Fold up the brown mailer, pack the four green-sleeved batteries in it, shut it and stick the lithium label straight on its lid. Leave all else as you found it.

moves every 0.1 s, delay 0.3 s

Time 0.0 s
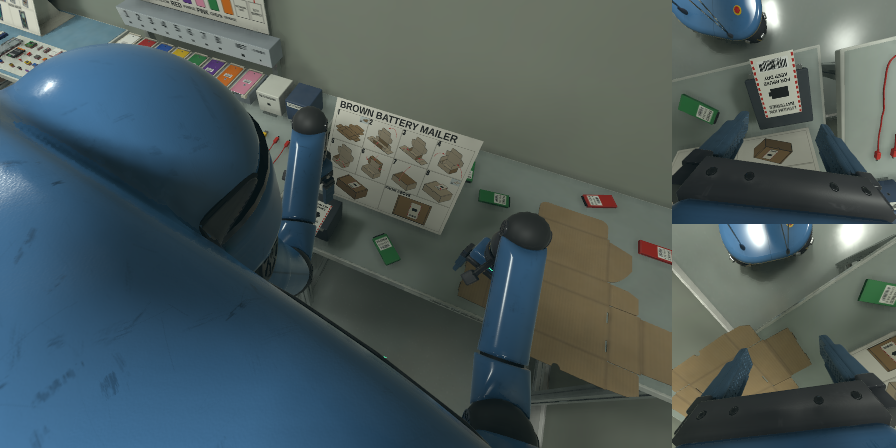C560 R587688313500600500432500573094e564646239 L491688380500600500432500573094e481653305 E548559

hold
E490500
E466499
E433497
E401496
E381495
E375495
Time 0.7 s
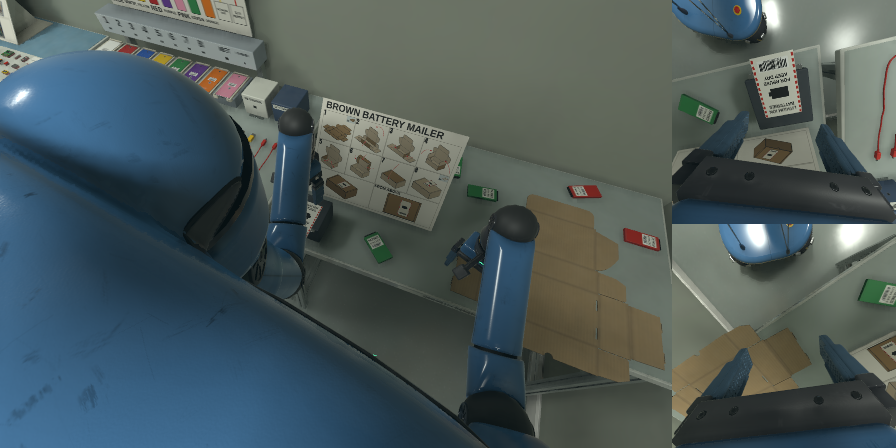C560 R576688323500600500423500564094e562646246 L472688377500600500423500564094e472653301 E540559

E387495
E413496
E449498
hold
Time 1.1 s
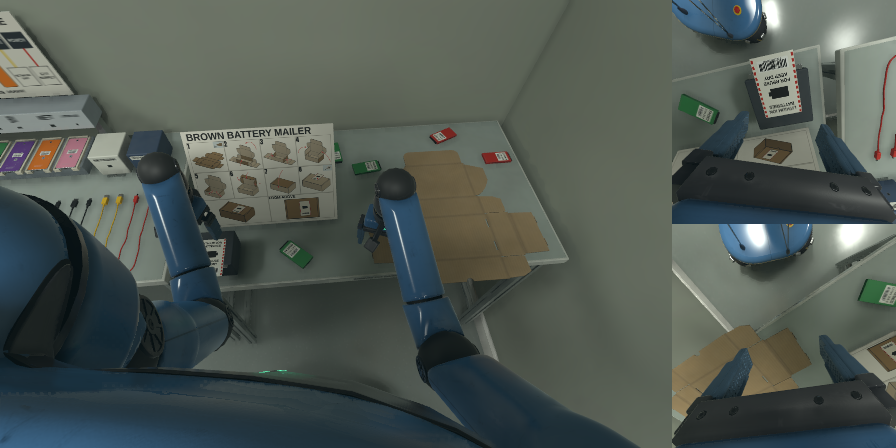C559 R518689345500600500401500517094e545647272 L401689340500600500401500517094e440654274 E510558

hold
hold
hold
hold
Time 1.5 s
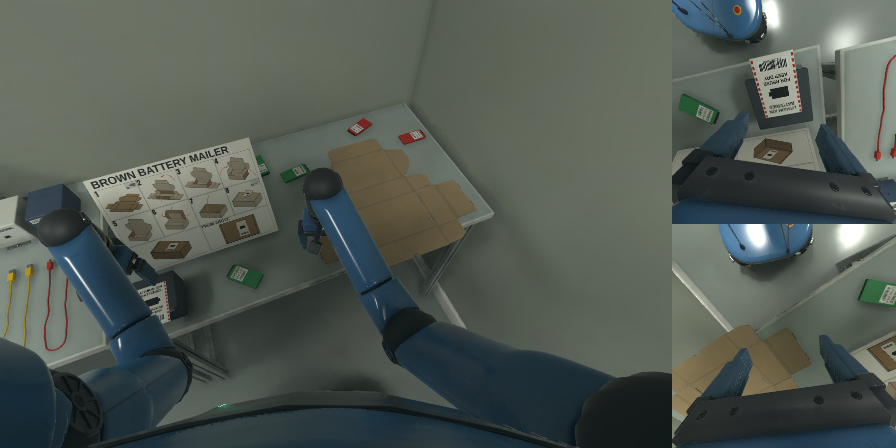C558 R498689345500600500400500500094e537647278 L383689320500600500400500500094e432654262 E500557

hold
B500499500
B503495503
B507487508
B512479514
B516471519
B521463523
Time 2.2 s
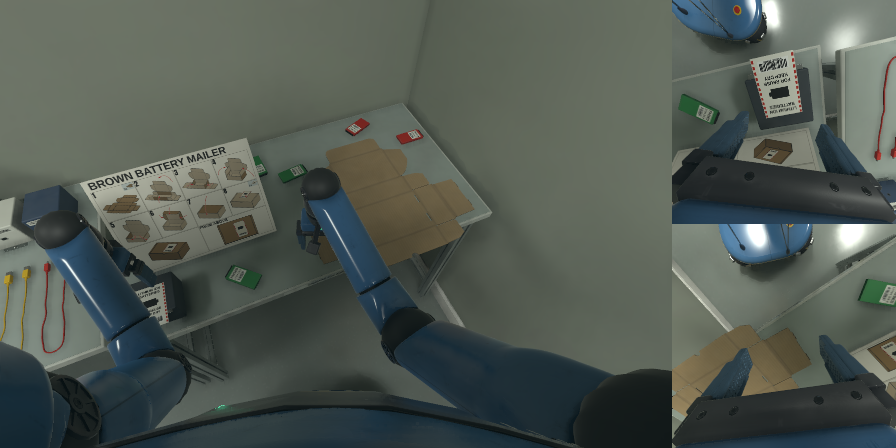C558 R498689346500600500400500499094e539647279 L383689320500600500400500499094e434654262 E500557

B524457527
L502499501 B527453530
B530448533
B532445536
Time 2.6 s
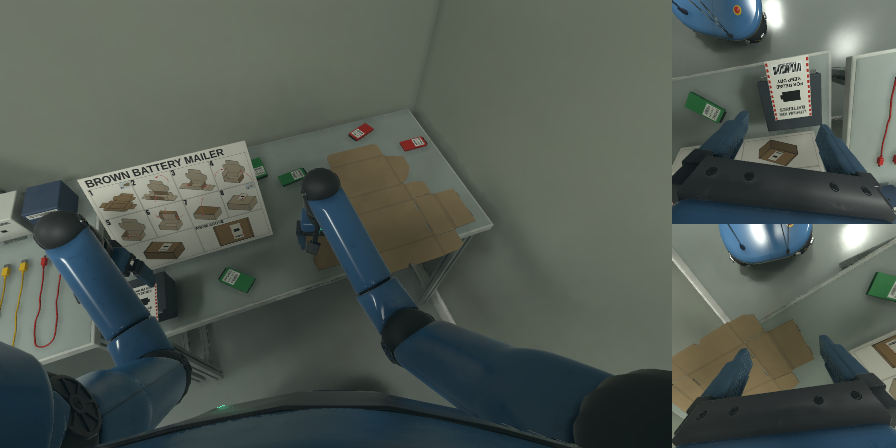C558 R498689346500600500400500499094e539647280 L383689320500600500400500499094e435654262 E500557

B533444537
B533443537
B533443537
B532445535
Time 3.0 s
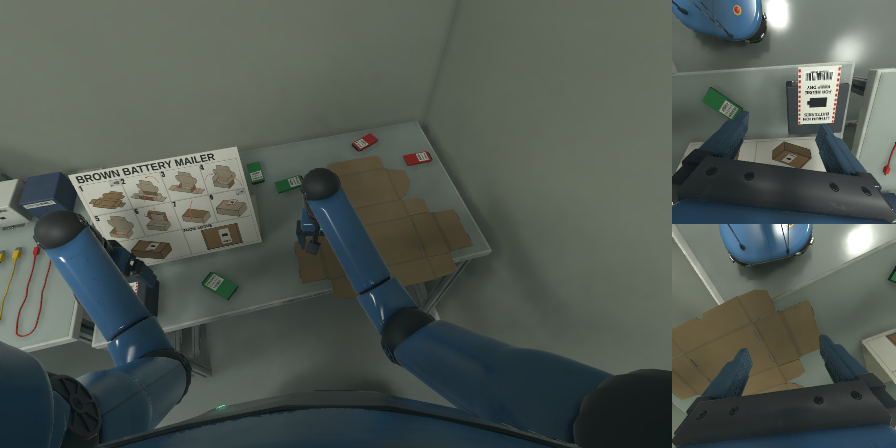C558 R497689346500600500400500499094e539647281 L383689320500600500400500499094e435654263 E500557

B530448533
B527453530
B524458527
R498499499 B520465523
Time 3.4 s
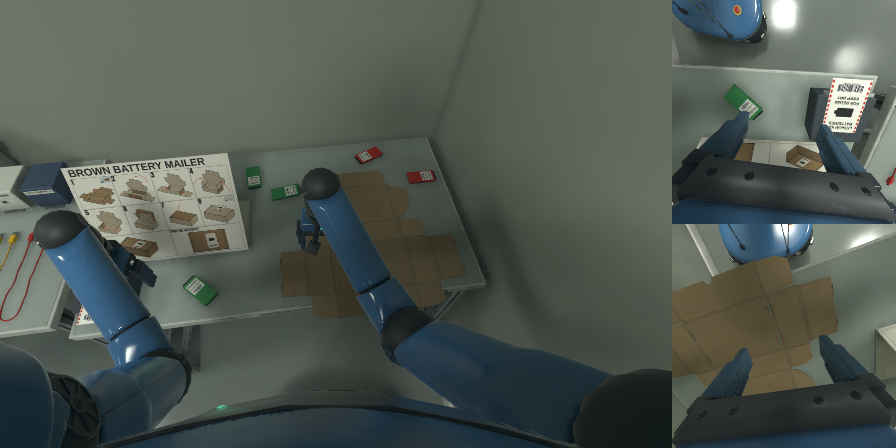C558 R497689345500600500400500499094e538647280 L382688320500600500400500499094e434654262 E500557

B516472519
B511479514
B507487508
hold
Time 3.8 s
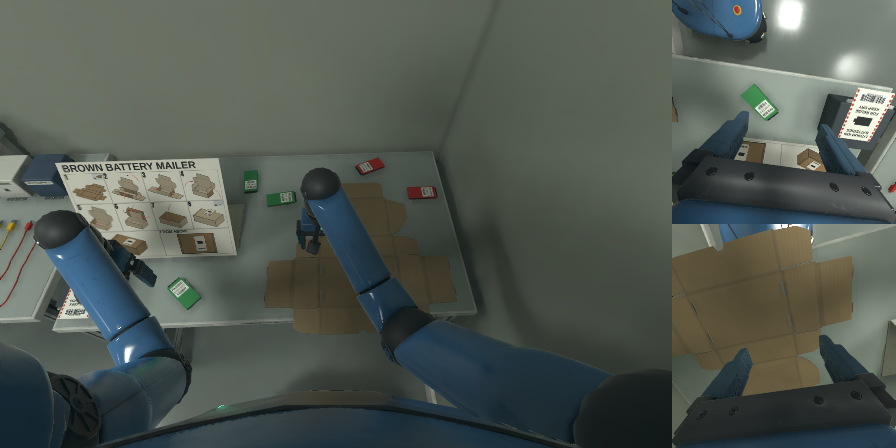C558 R497689345500600500400500499094e536647278 L382689319500600500400500499094e431654261 E500557

hold
R494499497500499499500 L498498500501500500474
R478500489498495498500 L501486506508499500500
R462502482496491497500 L504472513515498500500
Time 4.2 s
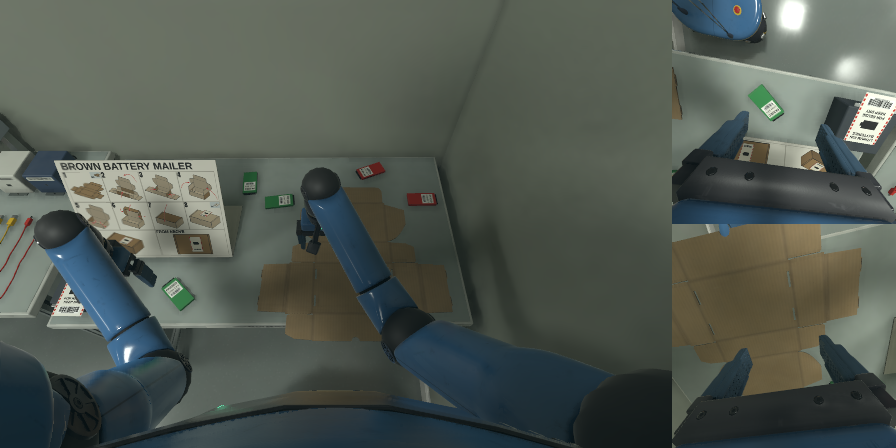C558 R497689345500600500400500499094e536647278 L382688319500600500400500499094e431654261 E500557

R455502479495489497500 L506464514517498500500
R453501477495488497500 L507462513518498500500
R452501476495488497500 L508461512518499500500
R456500477496489497500 L509459509518500500500
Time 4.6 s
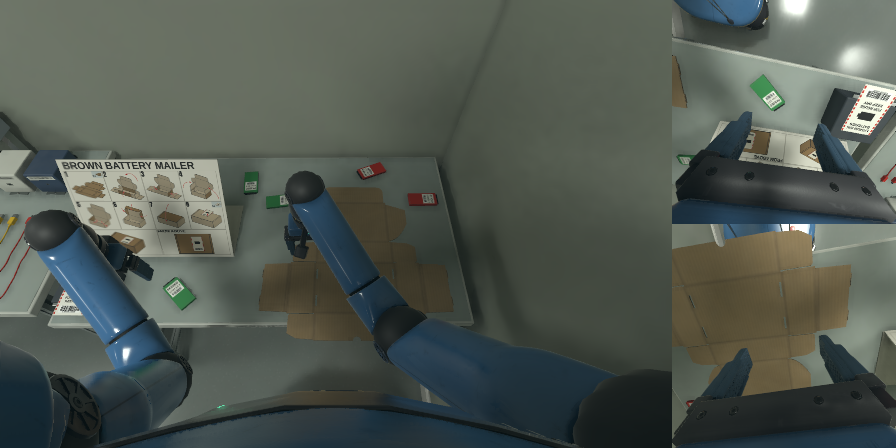C558 R486689340504600496401503490094e529644279 L384680323499599515400500497072e433654260 E500557

R474499486498493498500 L512456506518501500500
R492500495 L515455504518501500500
R501500500 L519453502518502500500
L520455501517503500500
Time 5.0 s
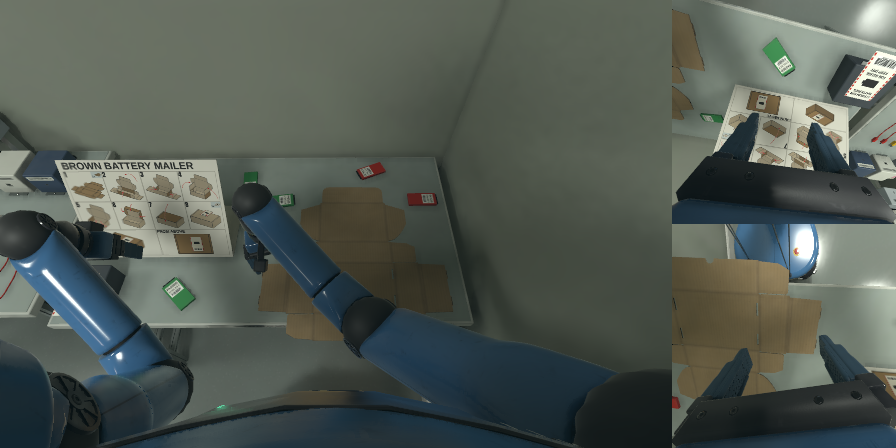C558 R466690330510599491404507472094e517637280 L388662328499591542400500496068e434655257 E500557

L513473500510502500500
L503492500
hold
hold
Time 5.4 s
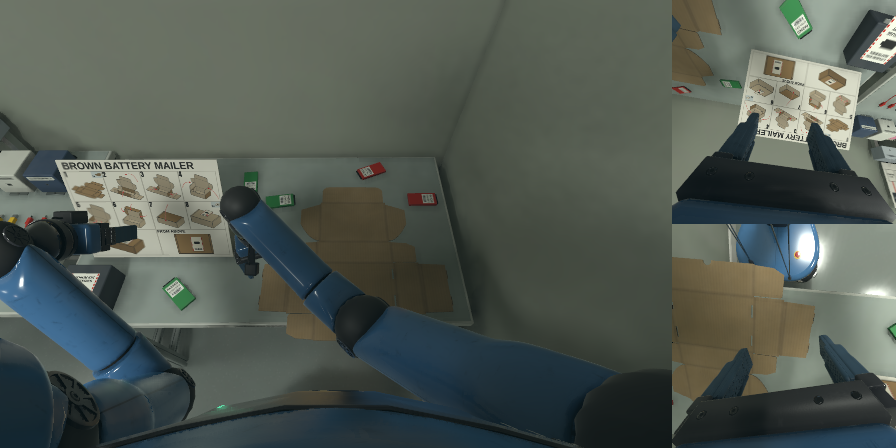C558 R465690330510599491404507472094e517637280 L394644329499578562400500499068e435656255 E500557

hold
hold
L502499499
R502499500
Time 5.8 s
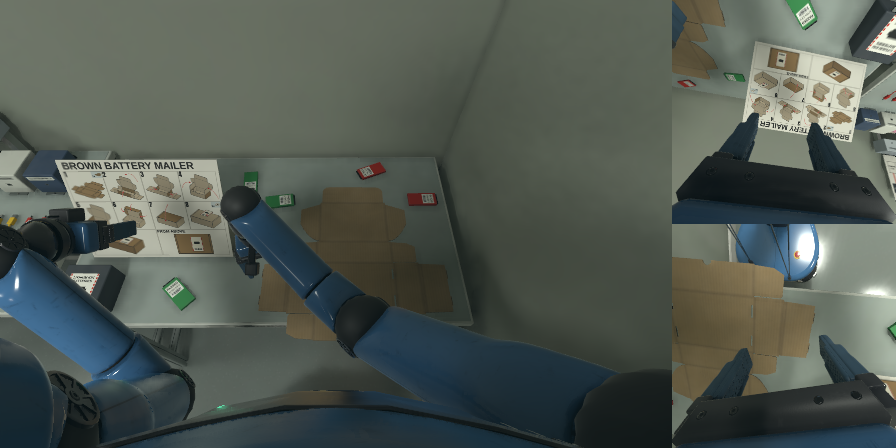C558 R466690330510599490404507472094e517637280 L395642329500577564400500500068e435656254 E500557

hold
hold
hold
B501500498
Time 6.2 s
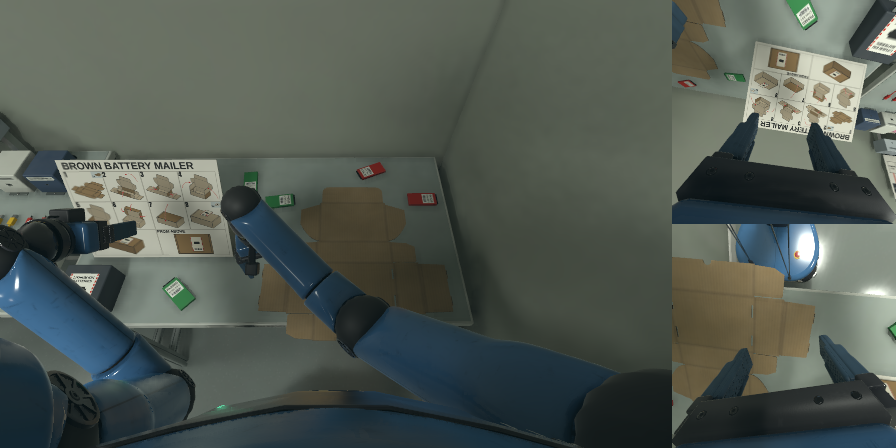C558 R466690330510599491404507472094e517638280 L395642329500577564400500500068e435656255 E500557

R500500500 L501499500 B502500491
B504500481
B505501472
B507502463
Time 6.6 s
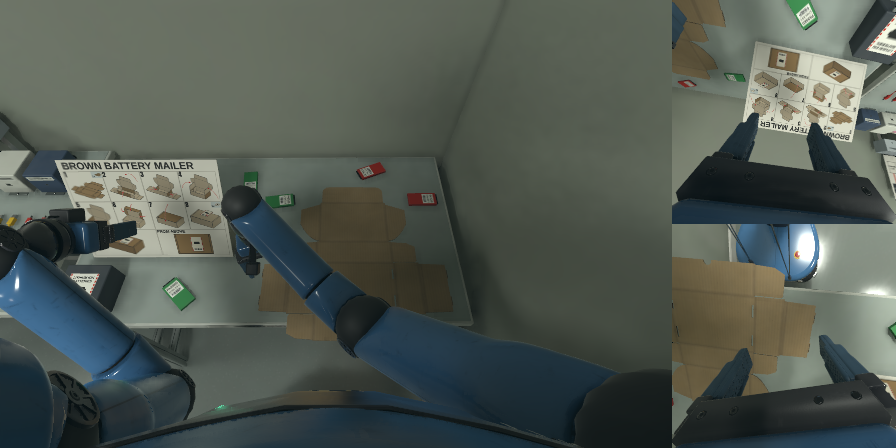C558 R466690330510599491404507472094e518638280 L396642329500577564400500500068e435656255 E500557

B508502453
B510502445
B511503439
B512503433
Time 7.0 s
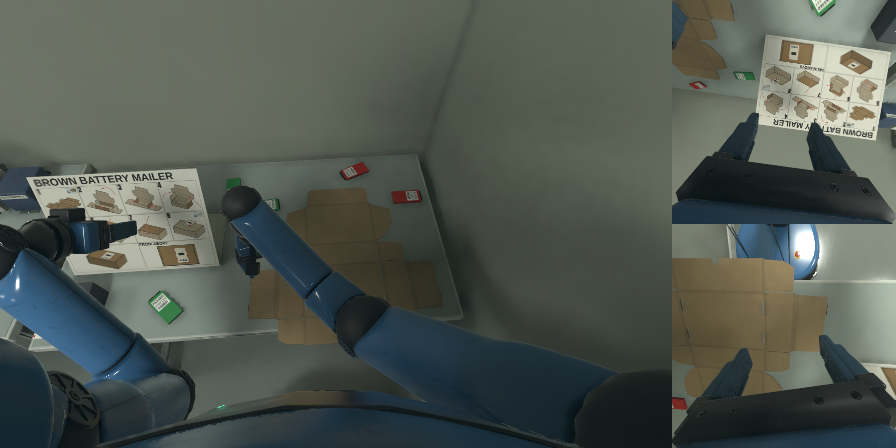C558 R466690330510599491404507472094e518638281 L396642329500577564400500500068e436656257 E500557

B512503429
B513503425
B514503423
B514503422
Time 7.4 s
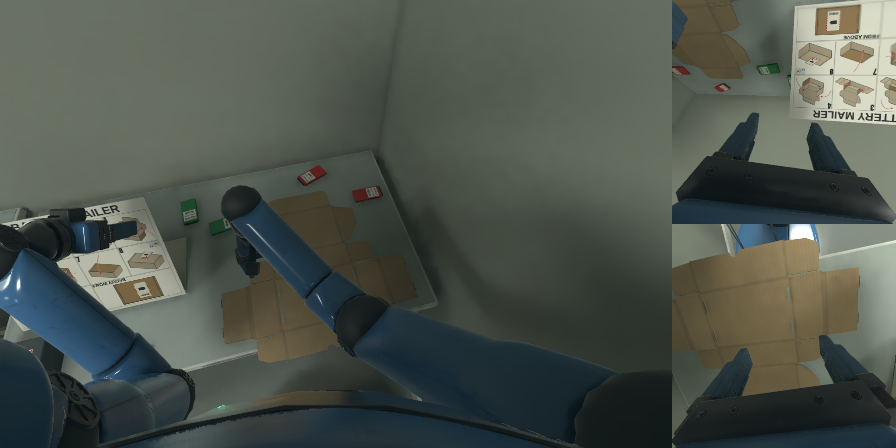C558 R466690330510599491404507472094e519638280 L396642329500577564400500500068e436656257 E500557

B514503422
B514503424
B513503427
B512503432
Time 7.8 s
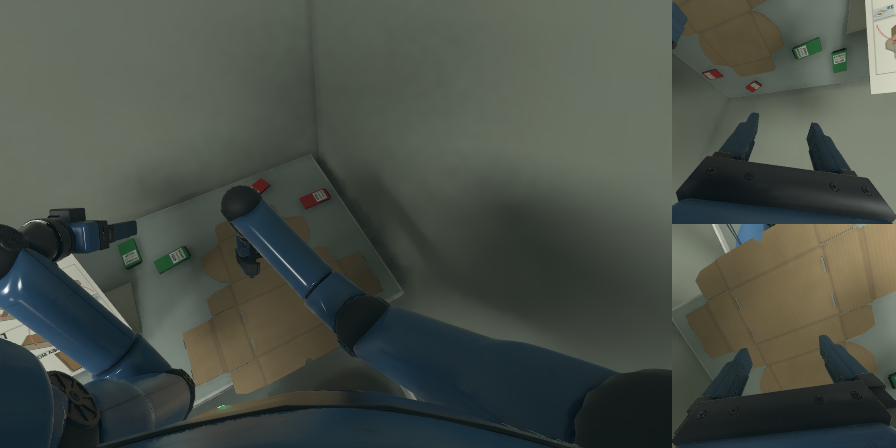C558 R466690330510599490404507472094e519637280 L396642329500577564400500500068e436656257 E500557

B511503437
B510503443
B509502450
B507502459
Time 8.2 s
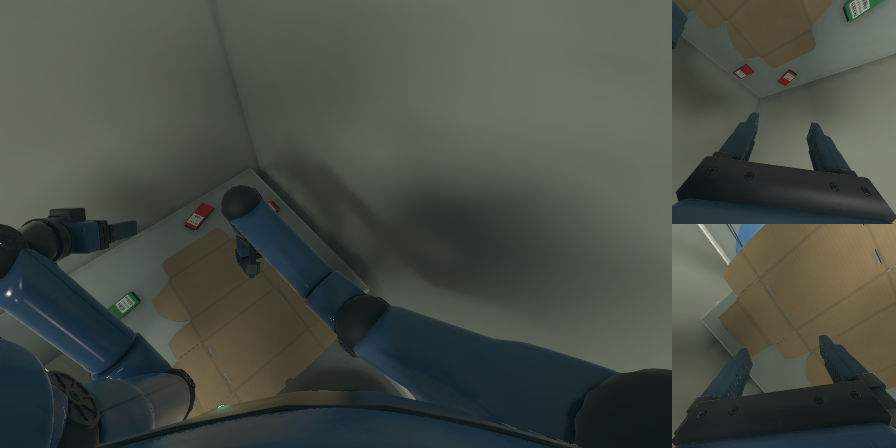C558 R466690330510599490404507472094e518637280 L396642329500577564400500500068e435656257 E500557

B505502468
B504501477
L499499498501500500500 B503500487
hold
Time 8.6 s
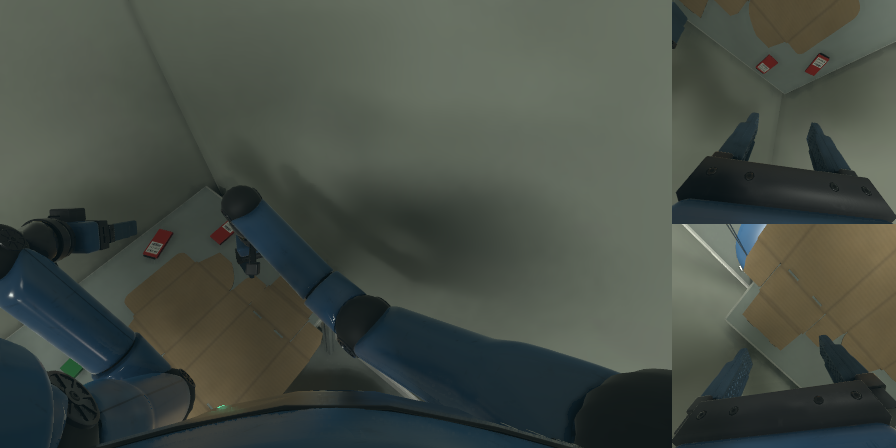C558 R466690330510599490404507472094e517638280 L396642329500577564400500500068e435656254 E500557

hold
hold
hold
hold
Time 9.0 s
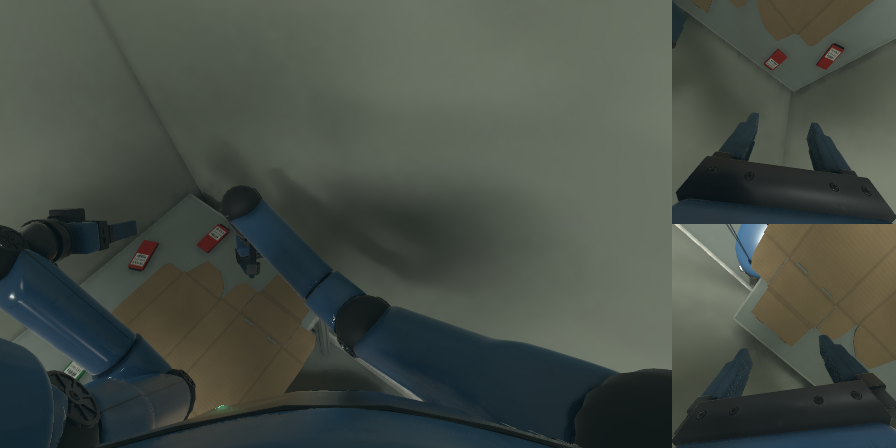C558 R466690330510599490404507472094e517638280 L395642329500577564400500500068e435656254 E500557

hold
R500501500 L500501500
R500505500e500506500 L500505500e500506500
R500512500e500514500 L500512499e500513500
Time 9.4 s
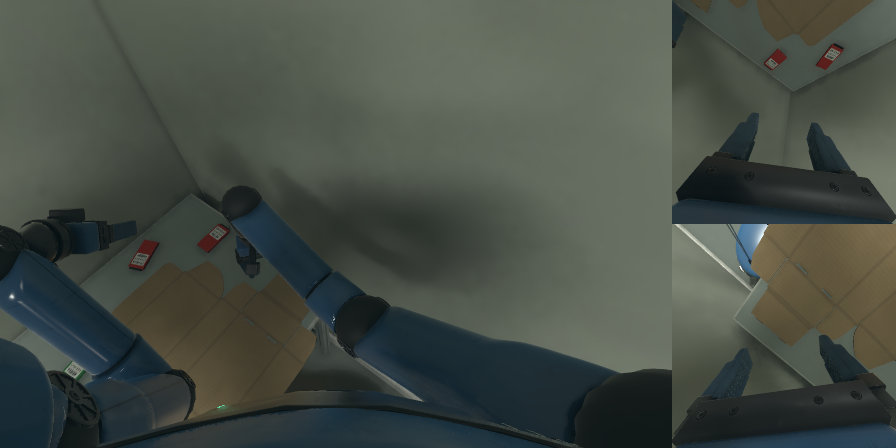C558 R466690330510599491404507472094e517638280 L395642329500577564400500500068e435656254 E500557

R500519500e500519500 L500519500e500519500
R500524500e500521500 L500524500e502521498
R500525500e500521500 L500525500e503522497
R500522500e500520500 L500522500e501520499
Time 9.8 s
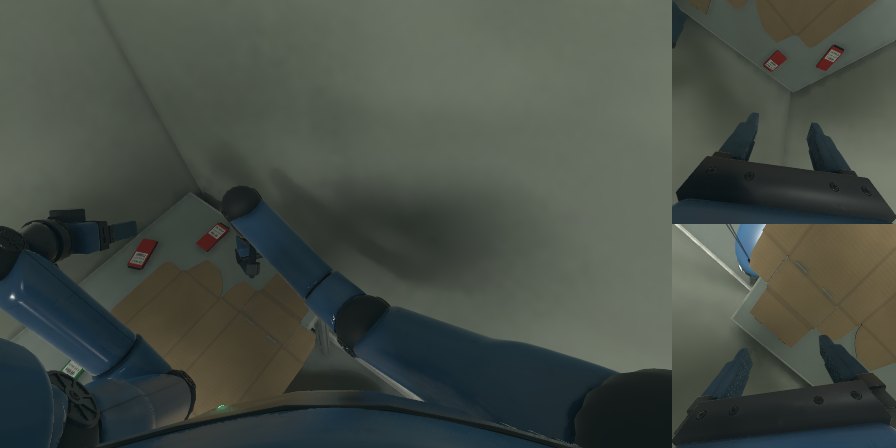C558 R466690330510599491404507472094e517638280 L395642329500577564400500500068e435656254 E500557

R500520500e500520500 L501520500e501520499
R500519499e500520500 L501519500e500520500
R501519499e500520500 L500519499e500520500
R500519500e500520500 L500519499e500520500
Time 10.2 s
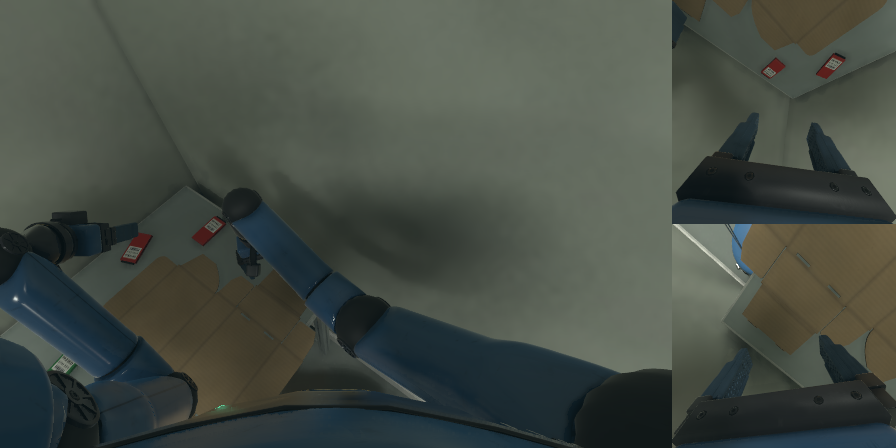C558 R466692330510599490404507472094e517639280 L395644329500577564400500500068e436657253 E500557

R500519500e500520500 L500519500e499520501
R500518500e500520500 L500518500e498520502
R500514500e500520500 L500514500e496519504
R500507500e500513500 L500507500e496512503
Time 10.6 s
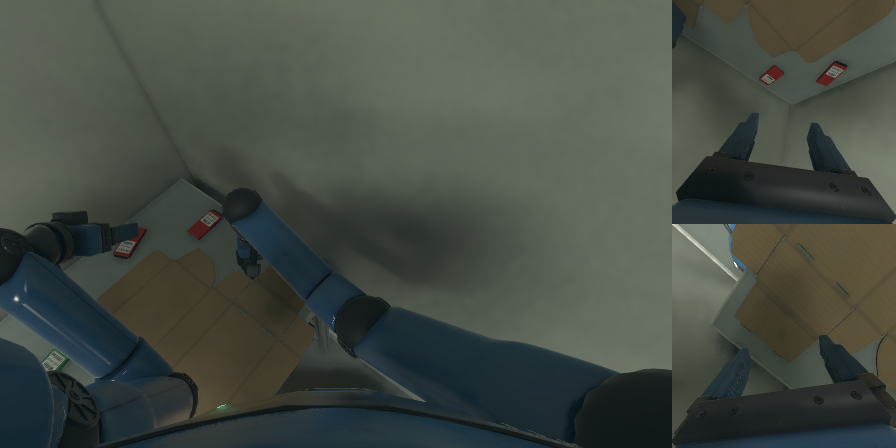C558 R466691330510599491404507472094e517639280 L395644329500577564400500500068e436657253 E500557

hold
hold
hold
hold
